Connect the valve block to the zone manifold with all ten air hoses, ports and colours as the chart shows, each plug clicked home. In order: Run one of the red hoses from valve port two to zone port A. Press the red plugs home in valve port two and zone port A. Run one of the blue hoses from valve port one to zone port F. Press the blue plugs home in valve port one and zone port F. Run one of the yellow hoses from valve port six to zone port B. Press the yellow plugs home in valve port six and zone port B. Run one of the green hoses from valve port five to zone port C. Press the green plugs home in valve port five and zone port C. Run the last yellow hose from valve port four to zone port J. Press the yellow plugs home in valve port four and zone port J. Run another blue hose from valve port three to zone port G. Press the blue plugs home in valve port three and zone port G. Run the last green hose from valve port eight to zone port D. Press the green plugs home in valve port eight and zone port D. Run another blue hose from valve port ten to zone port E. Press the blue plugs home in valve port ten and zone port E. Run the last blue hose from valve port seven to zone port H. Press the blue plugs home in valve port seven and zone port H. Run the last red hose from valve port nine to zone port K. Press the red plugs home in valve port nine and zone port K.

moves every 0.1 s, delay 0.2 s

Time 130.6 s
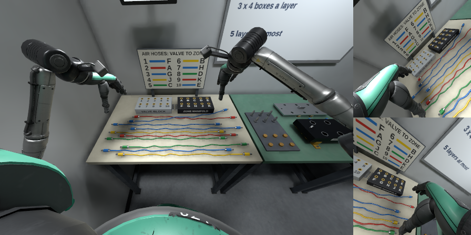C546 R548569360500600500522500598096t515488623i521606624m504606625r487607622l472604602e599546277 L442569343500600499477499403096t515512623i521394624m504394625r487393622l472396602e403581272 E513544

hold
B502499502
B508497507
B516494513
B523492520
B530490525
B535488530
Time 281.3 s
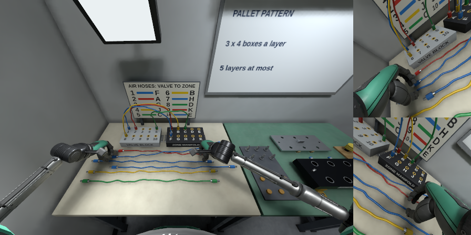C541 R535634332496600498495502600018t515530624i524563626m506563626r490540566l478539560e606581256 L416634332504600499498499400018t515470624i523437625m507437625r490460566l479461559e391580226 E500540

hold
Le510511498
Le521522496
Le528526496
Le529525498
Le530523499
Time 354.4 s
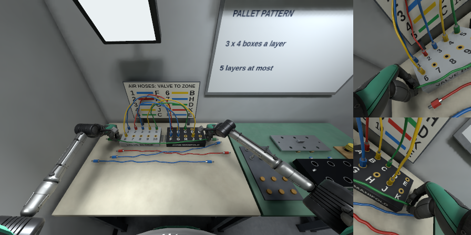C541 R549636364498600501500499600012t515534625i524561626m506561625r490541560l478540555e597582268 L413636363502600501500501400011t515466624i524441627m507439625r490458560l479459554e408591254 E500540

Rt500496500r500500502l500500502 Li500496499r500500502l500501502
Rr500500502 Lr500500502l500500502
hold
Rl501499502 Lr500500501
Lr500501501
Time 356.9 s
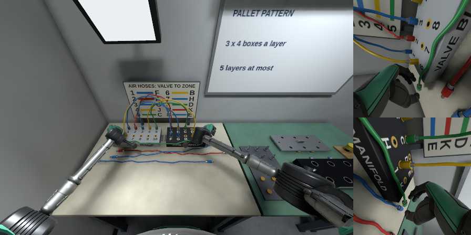C541 R556636365569572504494500600030t515524625i524570626m506570625r490540566l479539560e583582279 L407637364433574505493500400031t515476624i524430625m507430625r490460566l479461560e412592257 E500540

R500505500501499499500 L500504500500501501500
R500509501502497498500 L500508500500502503500
R500511501503497498500 L499511500500502503500
R500511502503497499500 L499510500501502503500
R500507501 L500506500
L500502500
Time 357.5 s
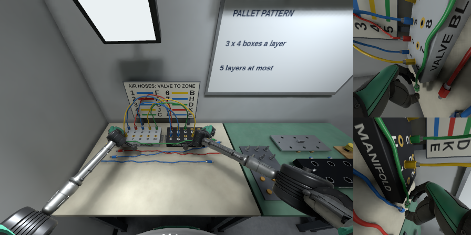C541 R556640366571570508491497600030t515524625i524570626m506570625r490540566l479539560e582583279 L406640364430571506491500400031t515476624i524430625m507430625r490460566l479461560e413593256 E500540

hold
hold
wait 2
R500500500t500505500i500493500m500495500 Lt500495500i500504500m500505500
hold
Rt500505500i500493500m500495500 Li500504500m500505500
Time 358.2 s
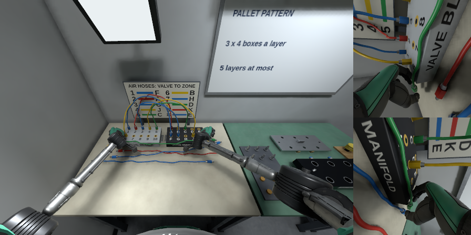C541 R556641366571570510490496599029t515525625i524568626m506569625r490540566l479539560e582583278 L406641364430571507490500401029t515475624i524431625m507431625r490460566l479461560e413593256 E500540

Rt500505500i500493499m500495500 Lt500496500i500505500m500505500
Rt500504500i500493500m500495500 Lt500496500m500505500
Rt500505500i500494500m500495500 Li500505500m500505500
Rt500505500i500494500m500495500 Lt500496500i500505500m500505500
Rt500500499i500499499m500495500 Lt500496500i500505500m500505500
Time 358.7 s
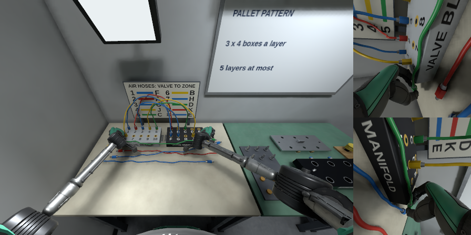C541 R556641366571570510490496599012t515532625i524558626m506560625r490540566l479539560e582583278 L406641364429571507490500401014t515468624i524438625m507440625r490460566l479461560e413593256 E500540

Rm500494500 Lt500496500i500505500m500505500
Rt501507498i499495498m500498498 Lt500499500i499501500m500501500
Rt501513497i499493498m500498498r500500498l500500498 Lt500495498i499502499m500502498l500500499
Ri499494499m500499498r500500497l501500497 Lt501490496i498504498m499503497r500500497l500500497
Ri498494498 Lt501488496i499505498m499505497
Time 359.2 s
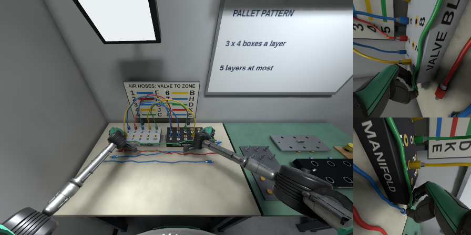C541 R556641366571570510490496599009t515532624i525556626m507557625r490540566l479539559e582583278 L406641364429571507490500401010t515468625i524441626m507443626r490460566l479461560e413593256 E500540

Rt502509498i498493498r500500497l501500497 Lr500500497l501500497
Rm499497499r500500497 Lt501490497i499506498r500500497l501499498
Ll501499498
Rr500500497l500500498 Lr500500497l500500498
Lr500500497l500500498
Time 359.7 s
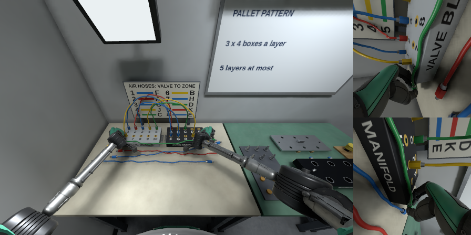C541 R556641366571570510490496599009t514533625i525556626m506557625r491540561l479539555e582583278 L406641364430571507490500401009t515466624i524442625m506443625r490460561l479460556e413593256 E500540

hold
R500497499500500501500t503510497i498492497r499501498l500501498 L501497499499500499500r500499497l500499498
R499492499499499504500 L501492499499500496500
R498484497499499508500 L503483497499500492500
R497475496498499513500t503511497r500501499l500501499 L505475495499500487500r500499499l500499498
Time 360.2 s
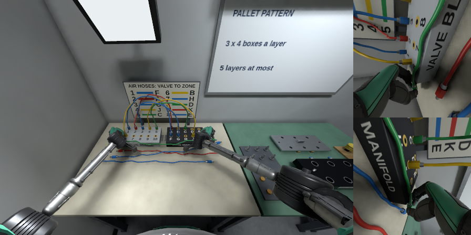C541 R555640366569572510489497599008t514533624i525556626m506557625r490541558l479540552e583583278 L406640364431572507490500401009t515466624i524442625m506443625r490459558l478459553e412593256 E500540

R494471493497498516500 L509471494499500483500
R492472492496498518500i497491497m500497499r500501499l500501499 L512472493498500481500
R491477490496498519500t503512497r500501499e521492492 L516476492498499481500m500505498r499499499
R491481489496498519500e519492491 L519480491498499481500
R490483488496498519500i498490496m500497498r500501499e517494490 L522483491498500480500
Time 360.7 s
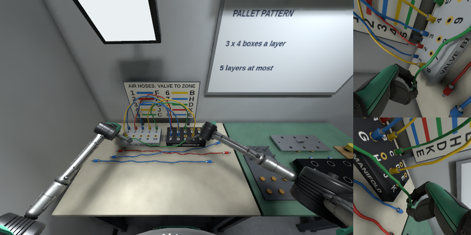C541 R551628362546589508487498599008t514533624i524556626m506557625r490542557l478541551e594579274 L412628361454589505490500401009t515466624i524441625m506443625r490458556l478458551e407591253 E500540

R489484488496498520500 L522483491498500480500
R489485489496498520500 L522486491498500481500
R489486491496498519500 L522487492498500481500
R489490494496498519500 L523492495497499481500
R487495498496498519500 L525497499498499480500
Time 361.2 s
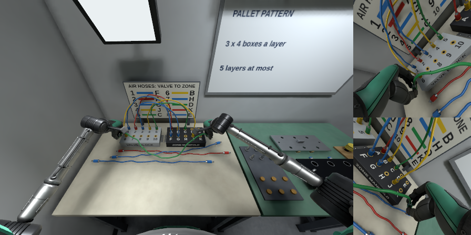C541 R544620356510600502482500598008t514533625i525555626m506557625r490543556l478541551e602577269 L426620355491600501490500400009t515466624i524442625m506443625r490458556l478458551e408592251 E500540

R487498503496499519500 L526503503498500480500
R486501506496498519500 L527506506498500481500
R486502509497498519500 L525507508498500482500
R487502514497498517500 L522507509498500484500
R490502523498499513500 L517506512499500487500
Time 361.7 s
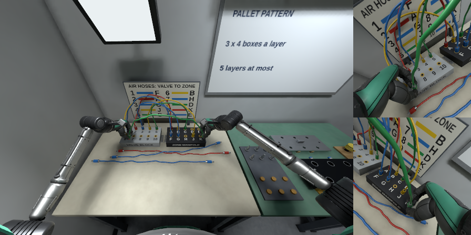C541 R536619357479598495479500598008t514533625i525555626m506557625r490543556l478541551e602578267 L440622357522598498491500400008t515466624i524442625m506443625r490458556l478458551e414595253 E500540

R493502533499499509500 L510504516500499491500
R495502540499500506500 L504503518500499494500
R496502543499500504500 L501502520500500496500
R496504541500500502500t502513496i498493498m500495498 L500504519500500497500
R495508534500500501500 L500506516500500498500
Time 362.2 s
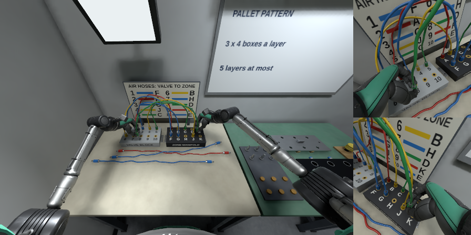C541 R532620374464593491478500597008t514533625i525555626m506557625r490543556l478541551e591578278 L446624365537593496491500400008t515466624i524442625m506443625r490458556l478458551e419594260 E500540

R493514523500500501500 L501508511
R492518513 L501510506
R492518506 L501510503
R494513502 L500508501
R496508501 L500505501
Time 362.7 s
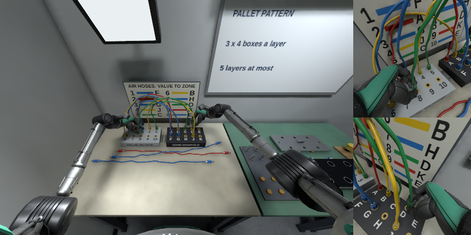C541 R528627385462592491477500597008t514534625i525556626m506557625r490543556l478541551e578576286 L446628371538592496491500400008t515466624i524442625m506443625r490458556l478458551e421593265 E500540

R499504500
hold
hold
hold
L500499500500500499500
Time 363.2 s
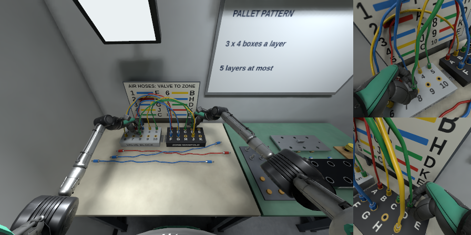C541 R527630386462592491478500597008t514534625i525556626m506557625r490543556l478541551e577576287 L446629371538592496491500400008t515466624i524442625m506443625r490458556l478458551e422593265 E500540

R501500501500500501500 L500500500500500497500
R502500503498500502500 L500501501501500495500
R501501503498500503500 L500503501501500495500
R501502502 L500505500501500496500
R501504500 L500505499
R500504500 L500505499
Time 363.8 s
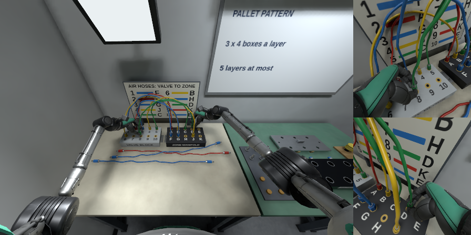C541 R528630387459591489477501597008t514534625i525556626m506557625r490543556l478541551e575576288 L446630371544590497491502400008t515466624i524441625m506443625r490458556l478458551e422593265 E500540

R500504499 L500504500
R500504500 L500505500
R500503500
hold
L500502500
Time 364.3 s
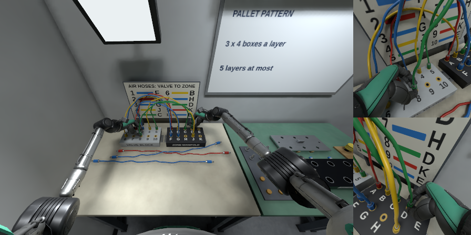C541 R528632387459591490477501597008t514534624i525556626m506558625r490543556l478541551e574576288 L446632372545589498491502400008t515466624i524441625m506443625r490458556l478458551e423594265 E500540

hold
hold
hold
R500503500499500500500t502516495i497490496m499493497 L499504499500500499500t501487496i499507497m500507497r500499500
R500505500t502517495i497489496 L499506499500500498500t501486496i499508497
R500507500 L499508499499500498500
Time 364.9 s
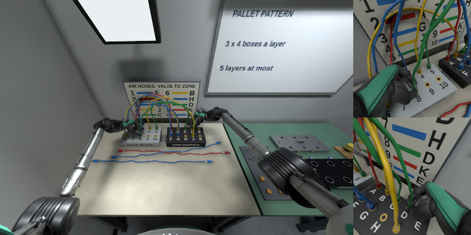C541 R528632387459591490478501597008t514534624i525556626m506558625r490543556l478541551e574576288 L446632372545589498491502400008t515466624i524441625m506443625r490458556l478458551e423594265 E500540

R500508500 L500510500m499508497
R500508500
Rm500491496
hold
hold
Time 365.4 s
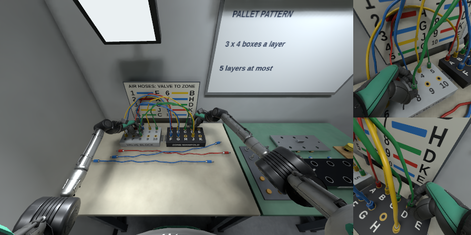C540 R528634387459591489478501597006t514535624i525555626m505558625r490543556l478541551e573576289 L446634372547588498491503400008t515465624i524442625m506443625r490457556l478458551e423594265 E500540

hold
hold
R500501501500500500500 L500501501500500500500
hold
hold
hold
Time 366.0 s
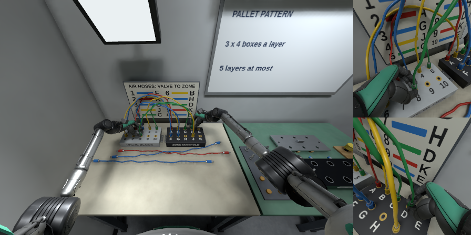C541 R528634387459591490477501597006t515535624i525555626m506558625r490543556l478541551e574576288 L446634372546589498491503400008t515465624i524442625m506443626r490457556l478458551e423594265 E500540

R500500501 L500500501
hold
hold
hold
Rt500515495i497492497
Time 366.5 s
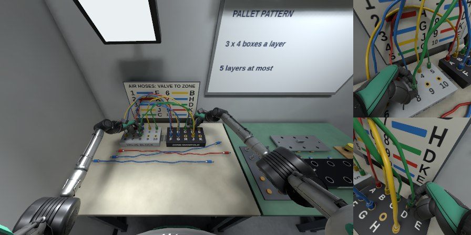C541 R528633387459591489477501597006t515535624i525555626m506558625r490543556l478541551e574576288 L446634372546589498491503400008t515465624i524442625m506443626r490457556l478458551e423594265 E500540

hold
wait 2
Rt500512496i499493497m500493497 Lt501488496i498506498m500506496
Rt500505499i500497499m500497499 Lt500496499i499502499m500502499
Rt500499500i500501500m500501500 Lt500501500i500499500m500499500
Rt500499500 Lt500501500m500499500
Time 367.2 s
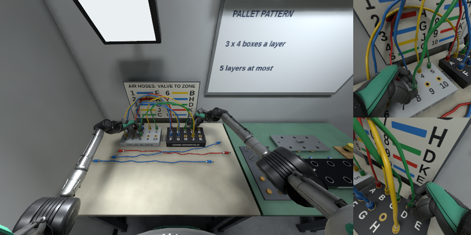C541 R528633387459591489478501597007t515535625i524555626m506557625r490543556l478541551e574576288 L446634372546589498491503400008t515466624i524441625m506443625r490457556l478458551e423594265 E500540

Rt500498500i499502500m500503500 Lt500502500i500498500m500498500
Rt500498500i499502500m500503500 Lt500502500i500498500m500497500
Rt500496499i500506499m500506500r500500501l500500501 Lt500503500i500497500m500496500
Rt500495499i500508499m500505500r500500503l500500503
Rt500497500m500503500r500499504l500499503 Lt500501500m500496500r500501502l500501501
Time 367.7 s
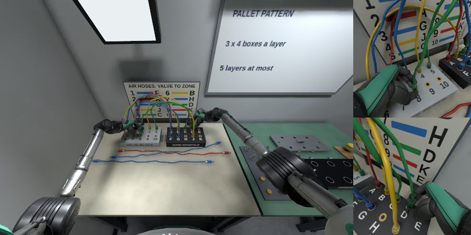C541 R528634387459591489478501597014t515531625i524559626m506561625r490542556l478542551e574576288 L446634372546589498491503400015t515469624i524438625m506440625r490457556l478458551e423594265 E500540

Rt501500500i500503500r500498507l501498505 Li500499500r500503503l501503503
Ri500499500r500499504l500499503 Lr500502506l500501504
R499499499501500496500r500500504l500500503 L500499499499500504500r500501504l500501503
R499497499502500492500t500501500r500500502l500500502 L501498499499500509500r500500503l501500506
R499494500503500489500r500500502 L501494500500500513500r500500502
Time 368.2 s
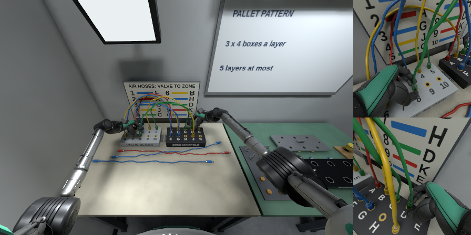C541 R528634387461591490478501597020t515529624i524564625m506564625r490541563l478540557e574576288 L446634372545589498491502400019t515470624i524436625m506436625r490460561l478460554e423594265 E500540

R499491500503500488500r500500502 L502490501500500515500r500500502
R498490500503500488500r500500502l500500501 L502488501500500515500r500500502
R499492501503500490500r500499501 L502490500500500513500r500500502
R500495501502500494500 L501494500499500508500r500500502
Lr500500502
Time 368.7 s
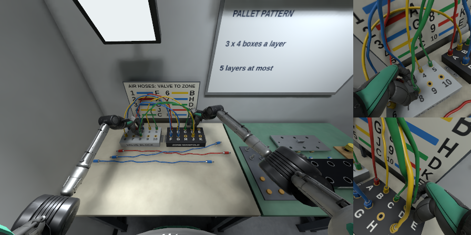C541 R528630387480598495478500598019t515530624i524564625m506564625r490541566l478540559e576575288 L446630372522598498491500400019t515470624i524436625m506436625r490460564l479460559e422593265 E500540

Rl501499501
hold
Rt500502500i500498500m501498500 Lt500499500i499502500m500502500
Rt500504500i500495500m501496500 Lt500496500i499505500m500505500
Rt500504500m500496500 Lm500505500
Rt500504500i500495500m500495500 Lt500496500i500505500m500505500
